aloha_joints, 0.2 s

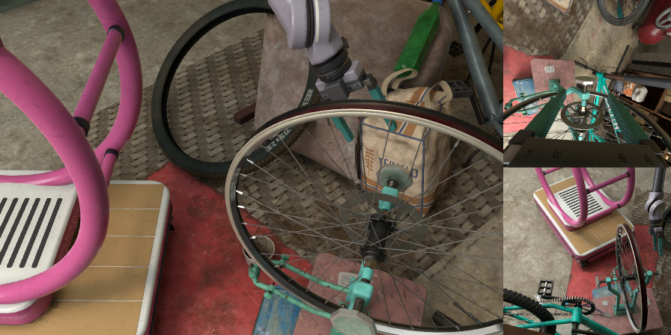R joints -53 105 -49 84 139 23 29, 855 6 592, 54 -20 -82, 76 -30 58, 80. Camera 637 -708 1203, -1 71 -71, 100 1 0
[-0.929, 1.834, -0.847, 1.471, 2.421, 0.398, 0.511, 1.00]

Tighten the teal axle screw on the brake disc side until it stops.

[-0.956, 1.842, -0.856, 1.487, 2.443, 0.392, 0.515, 1.00]
